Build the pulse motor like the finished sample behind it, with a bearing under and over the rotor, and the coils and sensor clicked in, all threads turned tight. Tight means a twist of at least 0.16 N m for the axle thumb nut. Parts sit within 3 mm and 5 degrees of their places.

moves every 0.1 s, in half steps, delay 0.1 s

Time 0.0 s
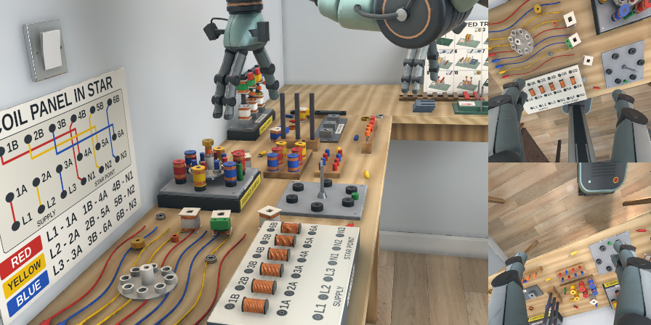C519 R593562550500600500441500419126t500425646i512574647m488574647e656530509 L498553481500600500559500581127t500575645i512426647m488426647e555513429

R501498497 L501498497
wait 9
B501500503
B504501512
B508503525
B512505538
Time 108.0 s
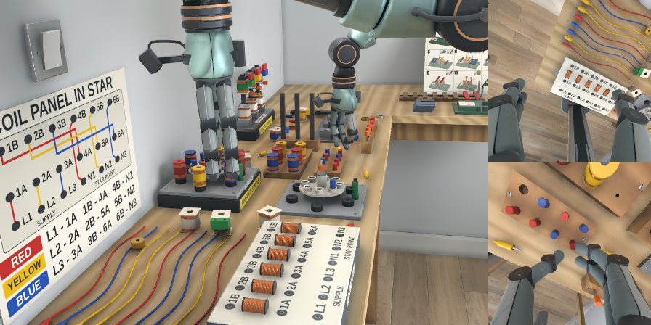C519 R557610596500600500468500595016t500483645i512516646m488515647e617498591 L487553415500600500487500599127t500575645i512426647m488426647e565513416

R493510499
R496514500
R499516498
R501516497
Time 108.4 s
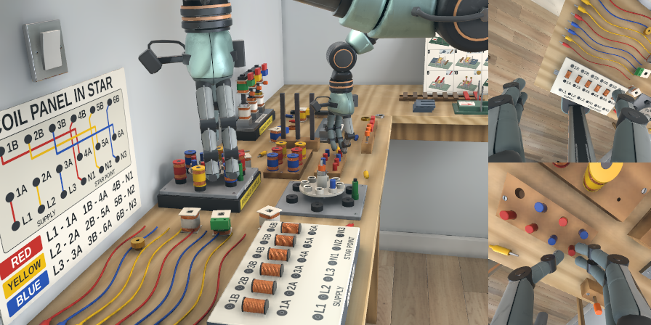C519 R556612596500600500468500595016t500483645i512516646m488515647e617502588 L487553415500600500487500599127t500575645i512426647m488426647e565513416

R501512497
hold
hold
hold
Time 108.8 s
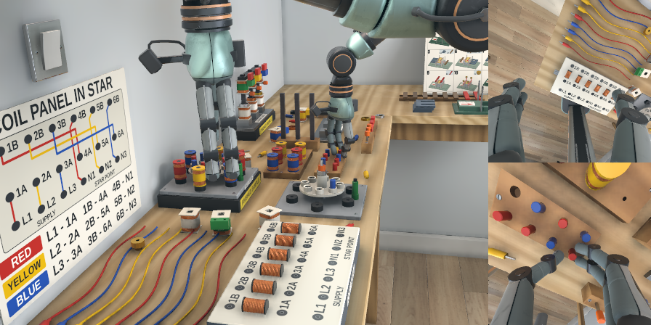C519 R556615596500600500468500595016t500483645i512516646m488515647e617506586 L487553415500600500487500599127t500575645i512426647m488426647e565513416

hold
R504498500
R508498503
R510498503
R510496503
hold
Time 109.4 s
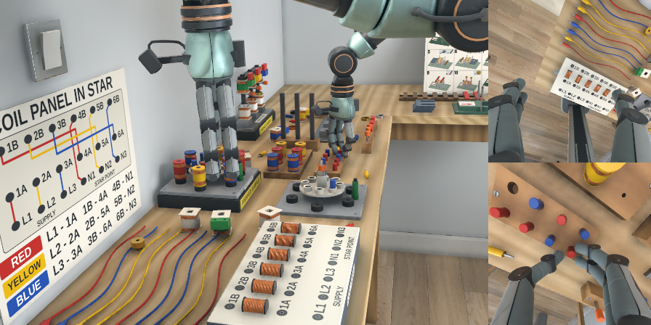C519 R557615596500600500468500595016t500483645i512516646m488515647e617505586 L487553415500600500487500599127t500575645i512426647m488426647e565513416

hold
hold
Rt500504500i500495500m500495500
hold
Rt500504500m500495500
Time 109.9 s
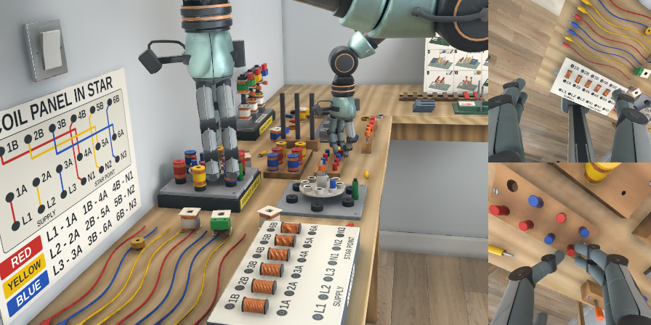C519 R557615597500600500468500595013t500484645i512514647m488514647e617505587 L487553415500600500487500599127t500575645i512426647m488426647e565513416

Rt500504500i500495500m500495500
Rt500504500i500498500m500495500
Rt500499500i500500499m500495500
Rt500501500i500497499m500499500
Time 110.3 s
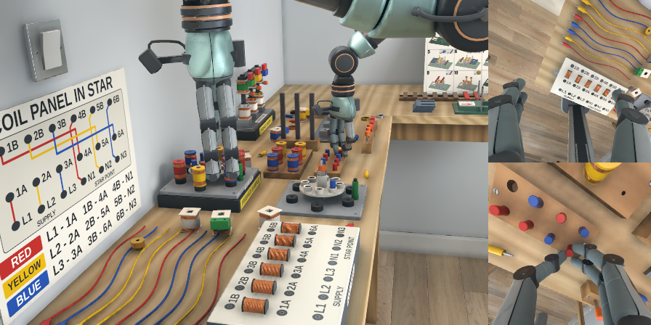C519 R557615597500600500468500595005t500488646i512512647m488508647e617505587 L487553415500600500487500599127t500575645i512426647m488426647e565513416

Rt500504498i500494498m500498498
Rt500507497i500493498m500497498
hold
R502494499
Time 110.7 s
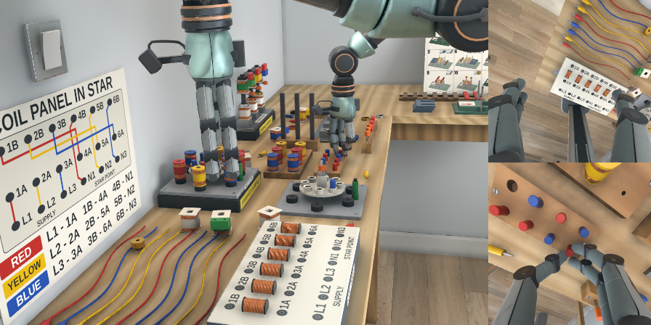C519 R557615597500600500468500595002t500489645i512511647m488505645e617505587 L487553415500600500487500599127t500575645i512426647m488426647e565513416

R503488497i500493498
R502474495
R500456489501500502500t500504499
R499444475
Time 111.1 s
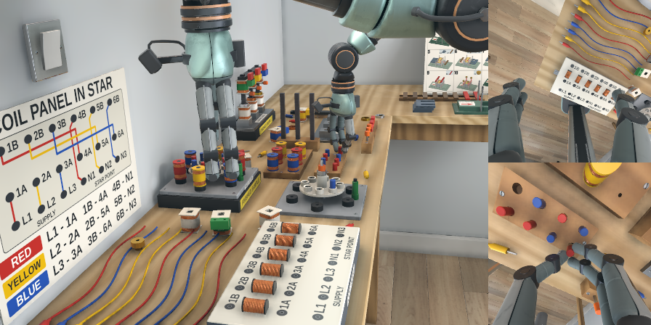C519 R557612596500600500468500595001t500490644i512512647m488504645e617502589 L487553415500600500487500599127t500575645i512426647m488426647e565513416

R495438455501500502500
R491446435
R489462418501498502500i500492497m500499500
R487480408
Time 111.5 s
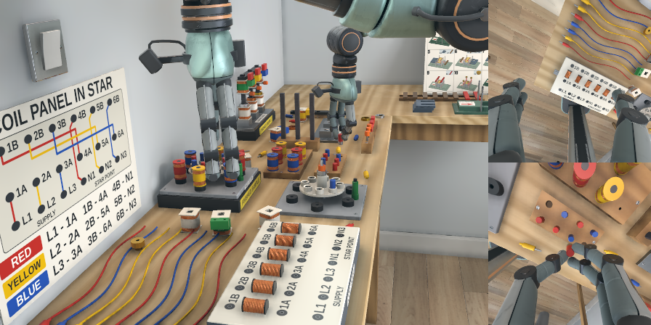C519 R555600586499600501468499595001t500490645i512512647m488504645e616490596 L487553415500600500487500599127t500575645i512426647m488426647e565513416

R487490402503500501500
R487496397
R484496396501500502500
R484498401501500504500
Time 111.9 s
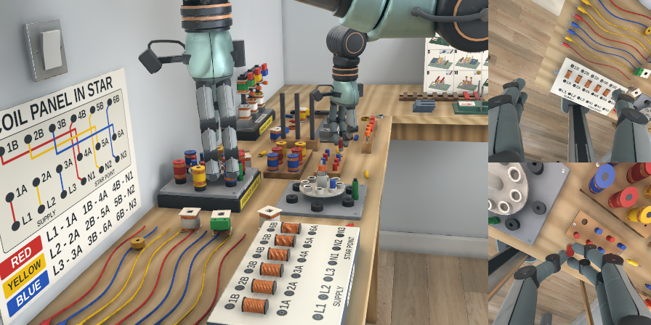C519 R552599565498600502467497594000t500490645i512511647m488503645e621503587 L487553415500600500487500599127t500575645i512426647m488426647e565513416

R485498398
R484498396
R485498398501500502500
R487502408
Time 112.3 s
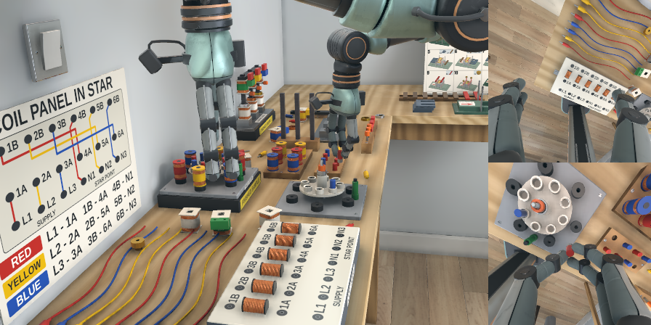C519 R548599544496600503468496595000t500490645i512511647m488503645e626522565 L487553415500600500487500599127t500575645i512426647m488426647e565512416

R490508422503500501500
R496512446503500501500
R497512467
R499508487
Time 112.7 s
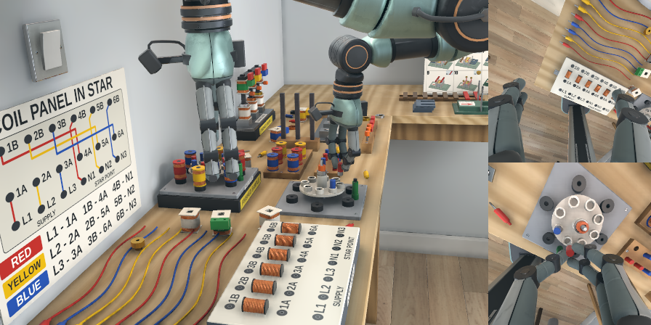C519 R546601529496600505468494594000t500490645i512511647m488503645e627532542 L487553414500600500487500599127t500575645i512426647m488426647e565512417

hold
hold
hold
Ri500491497
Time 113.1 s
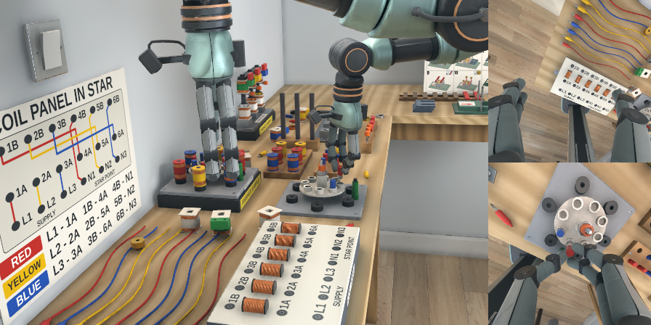C519 R546602528495600504468494594000t500490645i512511647m488503645e627533539 L487553415500600500487500599127t500575645i512426647m488426647e565513416

hold
hold
R502500499
hold
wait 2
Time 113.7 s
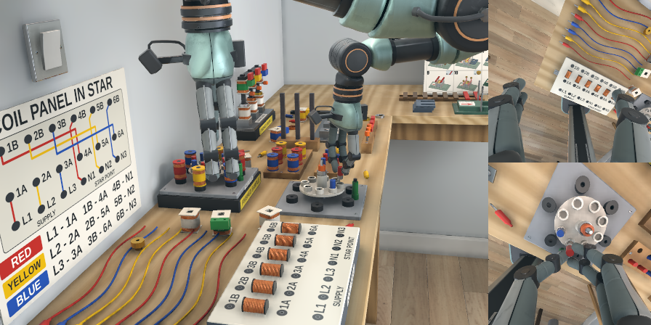C519 R546602528495600504468494594000t500489645i512511648m488503645e627533539 L487553415500600500487500599127t500575645i512426647m488426647e565513416

R501502502499500503500
R501508504
R501516504
R501518502
R501518502
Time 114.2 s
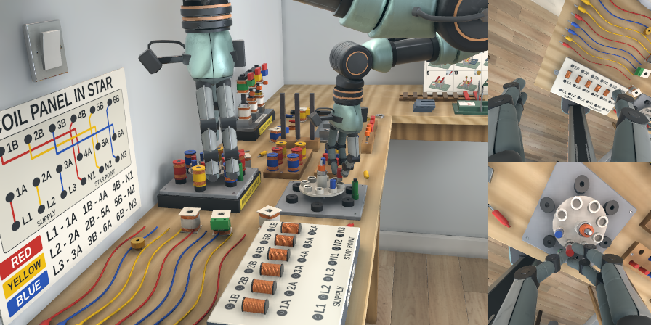C519 R546604529494600504468495594000t500489645i512511648m488503645e627533540 L487553415500600500487500599127t500575645i512426647m488426647e565513416

R502514499
R504508499
hold
hold
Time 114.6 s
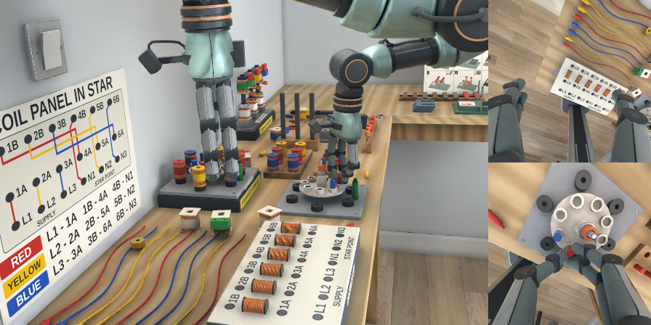C519 R546607529494600504468495595000t500489645i512511648m488503645e626533540 L487553415500600500487500599127t500575645i512426647m488426647e565513416

Rt500503499i500493497
Rt500501500i500498499
Rt500499500i500501500m500501500
Rt500498500i500502500m500503500
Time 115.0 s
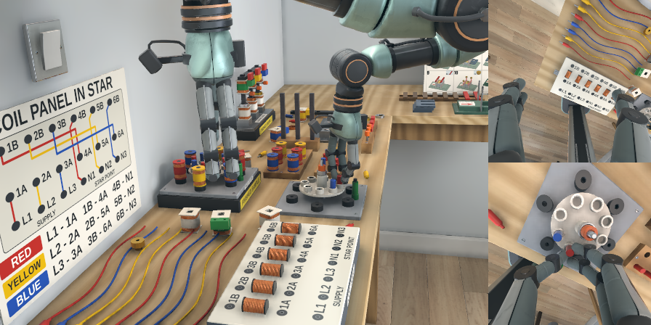C519 R546607529494600504468495594001t500489645i512511648m488503645e626533540 L487553415500600500487500599127t500575645i512426647m488426647e565513416

Rt500496500i500503500m500504500
Rt500495500i500504500m500505501
Ri500504499m500509501
Ri500502499m500509501
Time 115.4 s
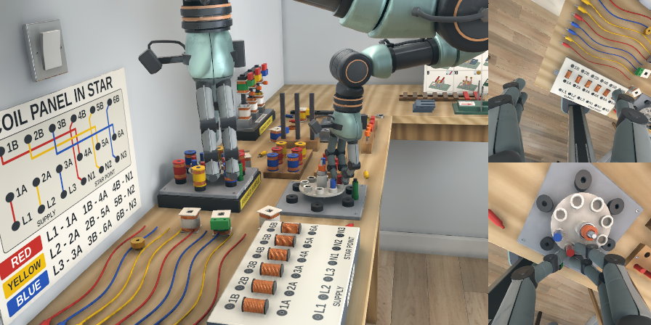C519 R546607529494600504468495594008t500485645i512515648m488506645e626533540 L487553415500600500487500599127t500575645i512426647m488426647e565513416

Rm500507501
hold
R500496500
R500490500
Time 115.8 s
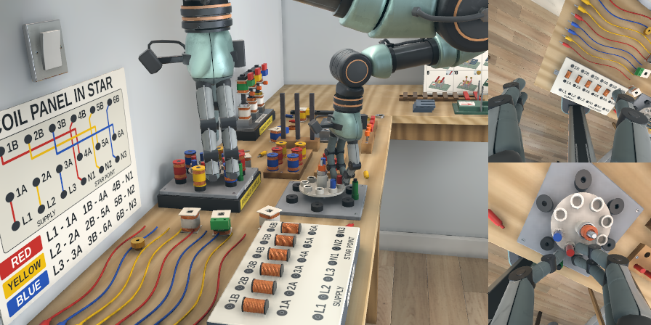C519 R546607529494600504468495594015t500483645i512516647m488515646e626533540 L487553415500600500487500599127t500575645i512426647m488426647e565513416

R501484502500498500500m500501500
R505474513500496500500
R509466527499494498500
R509466550499492498500
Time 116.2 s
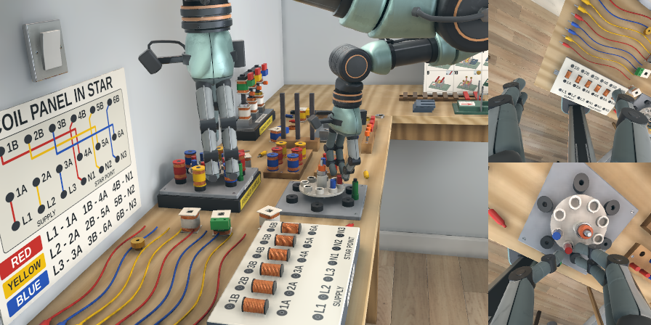C519 R546604530494600504466494594016t500483645i512516647m488516646e627532542 L487553414500600500487500599127t500575645i512426647m488426647e565513416

R514474572499492498500
R515484587497490499500
R516492595497490499500
R516496595499490496500
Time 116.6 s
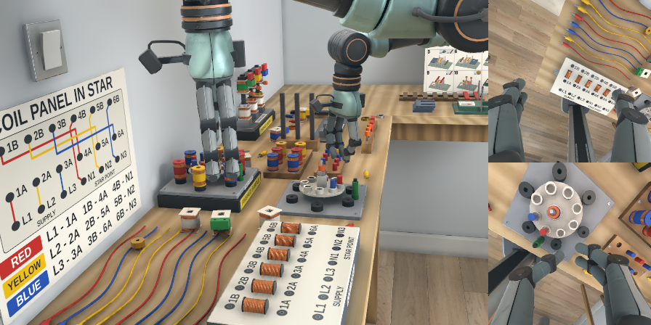C519 R548599544495600503460496592016t500483645i512516647m488516646e626523564 L487553415500600500487500599127t500575645i512426647m488426647e565513416

R516498595499490496500
R516502595499490498500
R516506593499490498500
R517516592499490498500
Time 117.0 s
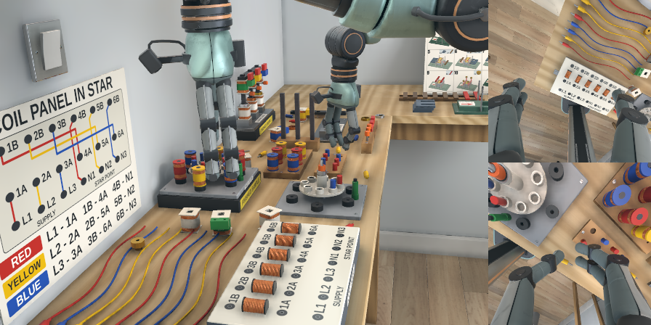C519 R551599565497600501454498589016t500483645i512516647m488516646e621506585 L487553415500600500487500599127t500575645i512426647m488426647e565512416

R515526587499490498500
R514534572499490498500
R510534556500490500500
R507528534500494500500
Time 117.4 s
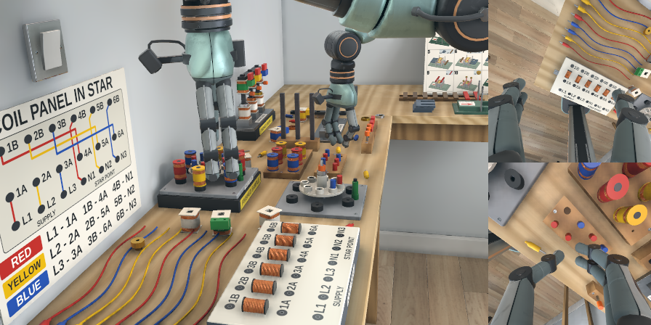C519 R554604583499600500447500585016t500483645i512516647m488516646e618498591 L487553415500600500487500599127t500575645i512426647m488426647e565513416

R507520517502496499500
hold
hold
R502498499
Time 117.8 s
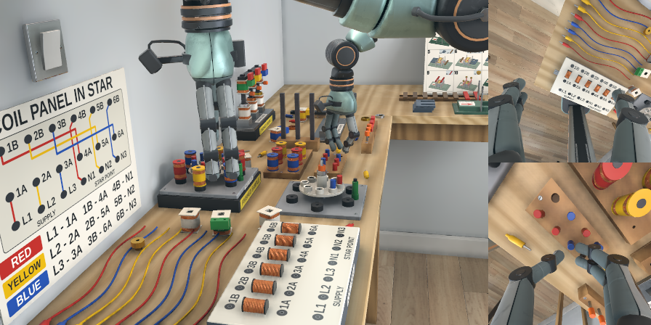C519 R555609588500600500444500583016t500483645i512516647m488516646e618502589 L487553415500600500487500599127t500575645i512426647m488426647e565513416

hold
hold
R501504497
R501510497
R502516499
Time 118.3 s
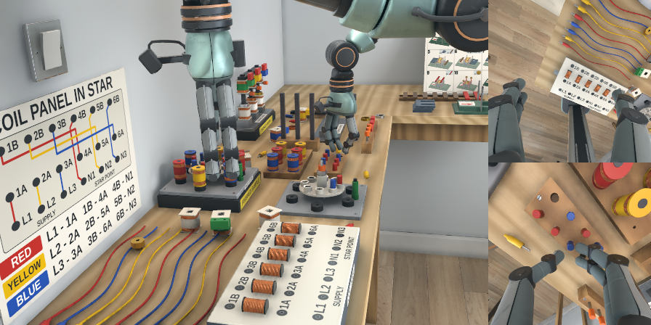C519 R554610588500600500444500583016t500483645i512516647m488516646e618503588 L487553415500600500486500599127t500575645i512426647m488426647e565513416

R502520499
R504518499
R501510497500500500500
R502504499
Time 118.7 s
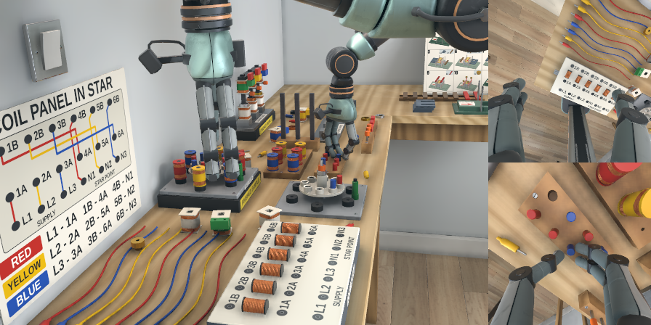C519 R555615589500600500444500583016t500483645i512516647m488516646e618507585 L487553415500600500487500599127t500575645i512426647m488426647e565513416

hold
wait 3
Rt500504500i500495500m500497500
Rt500505500m500496500
Ri500495500m500496500
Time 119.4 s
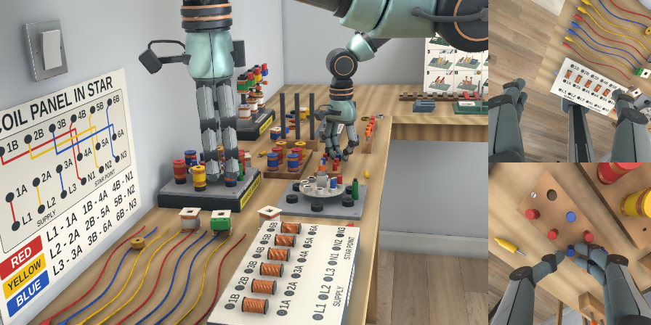C519 R554615589500600500444500583013t500485645i512515647m488515646e618508584 L487553415500600500487500599127t500575645i512426647m488426647e565513416

Rt500505500i500494500m500496500
Rt500505500i500499499m500496500
Rt500499500i500499499m500496500
Rt500499500m500496500
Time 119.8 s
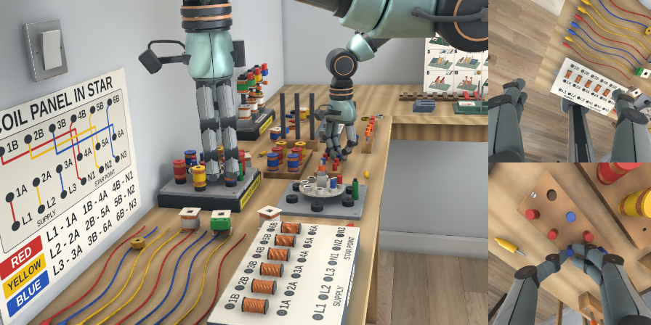C519 R554615589500600500444500583005t500489646i512513647m488510646e618508584 L487553415500600500487500599127t500575645i512426647m488426647e565513416

Rm500495500
Rt500501499m500498500
Rt500505498i500497499m500499499
Rt500508497i500494498m500498498
